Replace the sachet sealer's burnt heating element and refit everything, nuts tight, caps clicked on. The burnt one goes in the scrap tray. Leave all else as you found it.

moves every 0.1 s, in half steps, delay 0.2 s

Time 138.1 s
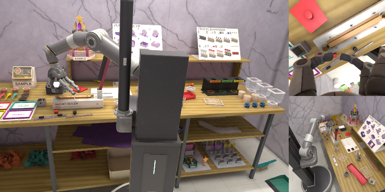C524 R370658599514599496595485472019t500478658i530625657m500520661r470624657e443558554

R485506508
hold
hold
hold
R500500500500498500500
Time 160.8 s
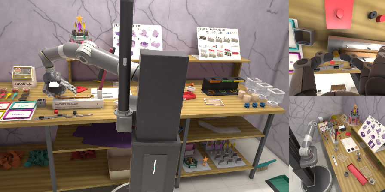C524 R364665602513599503597486520017t500479658i530625657m500519660r470625657e433574543

R502500500500526500500
hold
hold
Rt500503500m500497500
R500500502500496500500t500505500m500495500
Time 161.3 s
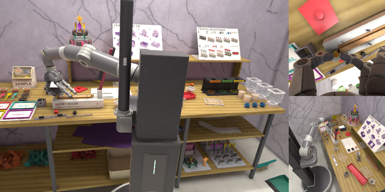C524 R364665602514599497596486476017t500479658i530625657m500519660r470625657e432579546

R500500502500492500500m500495500
R502500500500484500500t500499500m500495500
R504500500500450500500t500501499m500497498
R502500500500414500500t500504497i500497502m500492495r500495504
R500500498500398500500t500509495i500493506m500488493r500493506
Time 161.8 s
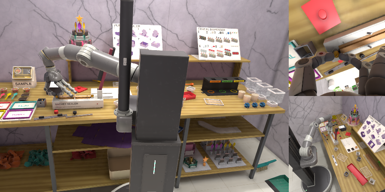C524 R364665603514599499599486496011t500480659i530625657m500514661r470625657e433577546

R502500498500394500500t500510495i500493506m500487492r500492506
R502500498500394500500t500511495i500492506m500486492r500492506
R502498498500394500500i500492506r500492506
R504496498500394500500i500492506r500492505
R504494500500402500500i500492505r500492505
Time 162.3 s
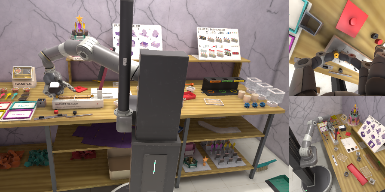C524 R363665603509599510564486576011t500481658i530615665m500515660r470615665e434569542

R504494500500440500500t500510494i500492505r500492505
R504496502r500492505
Ri500494503r500492505
Rr500493504
R504496502i500495502
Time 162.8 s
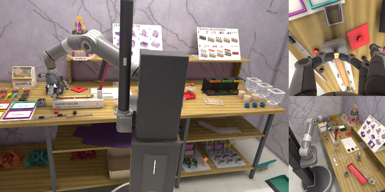C524 R363664602502599513512487598011t500481659i530604672m500515661r470602673e439559543

R504488502i500495502r500498501
R504474502502500500500
R504458500500494500500i500496502r500499500
R502448498498484498500
R497462490497460494500t500510494m500485491r500499500
